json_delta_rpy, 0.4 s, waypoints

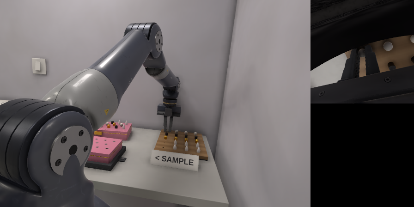R 672 117 891, 0 0 -100, 40 -92 0, 13. Base. Camera -51 -260 1174, 83 52 -19, 54 -84 6

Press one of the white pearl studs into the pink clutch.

{"arm": {"position": {"x": -1.1, "y": 0.4, "z": 21.5}, "rotation": {"roll": 0.0, "pitch": -0.1, "yaw": 0.0}, "grip": 0.00}, "base": {"forward": 0.2, "left": 0.0, "turn_left": 0.0}}
